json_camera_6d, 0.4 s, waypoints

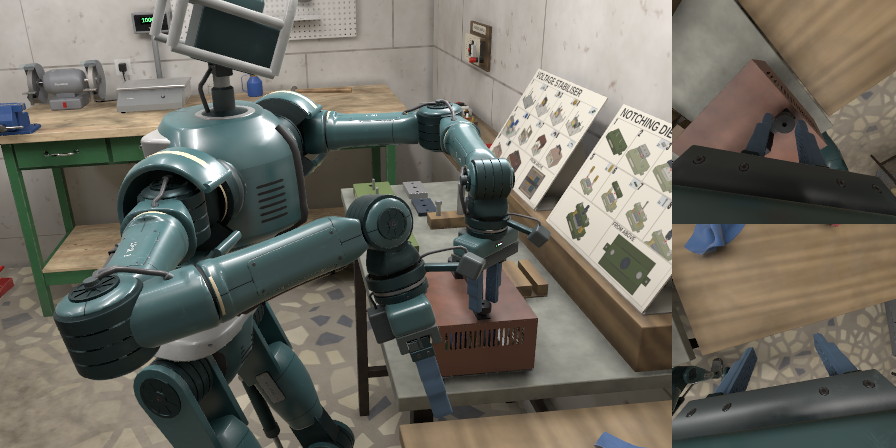R 114 192 753, 32 93 18, 2 18 -98, 80. L 243 123 1055, 5 92 38, -76 29 -59, 33. Base. Camera 1524, -4 -92 -38
{"right": {"position": [0.114, 0.192, 0.753], "rotation": [0.947, -0.319, -0.040, 0.019, 0.179, -0.984], "gripper": 0.080}, "left": {"position": [0.243, 0.123, 1.055], "rotation": [0.653, 0.261, -0.711, -0.755, 0.287, -0.589], "gripper": 0.033}, "base": [0.000, 0.000, 0.000]}

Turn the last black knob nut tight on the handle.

{"right": {"position": [0.114, 0.192, 0.753], "rotation": [0.947, -0.319, -0.040, 0.019, 0.179, -0.984], "gripper": 0.080}, "left": {"position": [0.243, 0.124, 1.056], "rotation": [0.993, -0.086, 0.080, 0.107, 0.376, -0.920], "gripper": 0.033}, "base": [0.000, 0.000, 0.000]}
